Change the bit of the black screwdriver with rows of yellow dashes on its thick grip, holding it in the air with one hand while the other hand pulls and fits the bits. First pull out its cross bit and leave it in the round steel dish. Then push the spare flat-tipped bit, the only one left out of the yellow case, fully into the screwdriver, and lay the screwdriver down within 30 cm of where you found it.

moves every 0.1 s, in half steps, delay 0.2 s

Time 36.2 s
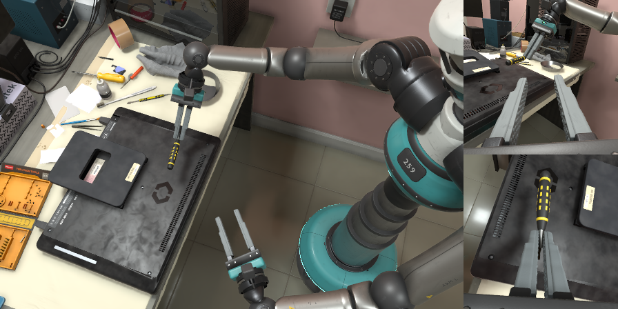C562 R458744392475581446404484522007e541706425 L493728330468503595592480532036e579716282

R493546512497512488500
R496544504 L500500500
R498538502
R500528500500500500500
R500520500
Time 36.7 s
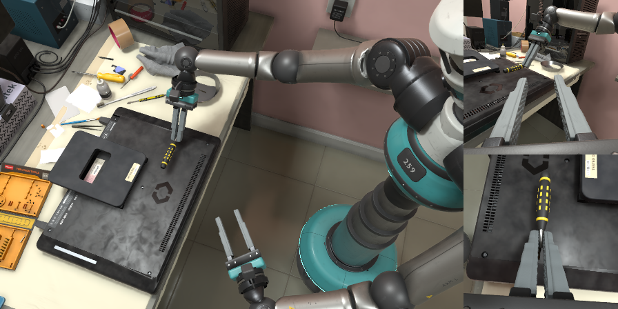C562 R455755396480581445406500534007e534704420 L493728330468503595592480532036e579716282

R500512500
R500506500
hold
hold
hold
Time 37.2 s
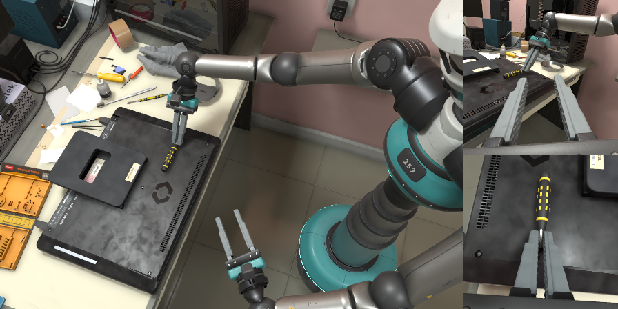C562 R455759397480581445406500534007e534704419 L493728330468503595593480532036e579716282

R500506500
R500510500500500500522
hold
hold
hold
hold
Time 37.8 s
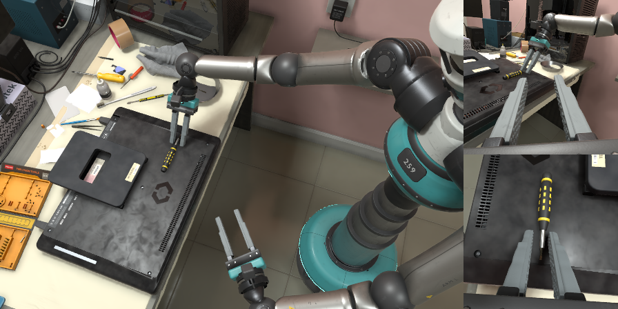C562 R455760397480581445406500534025e534704419 L493728330468503595593480532036e579716282

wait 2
R500500500
R500494500
R500486502
R502476504
R504466508
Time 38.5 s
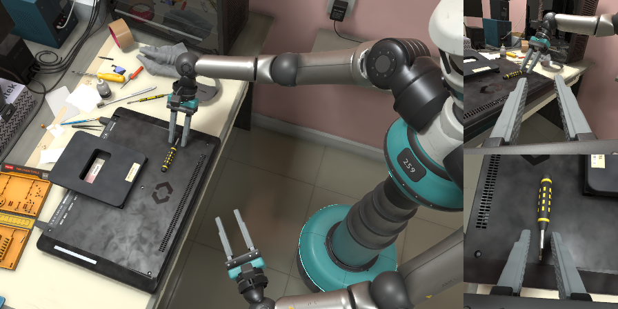C562 R455759397480581445406500534029e534704419 L493728330468503595593480532036e579716282

R505456512
R505442516
R507436520
R507436520
R505442518
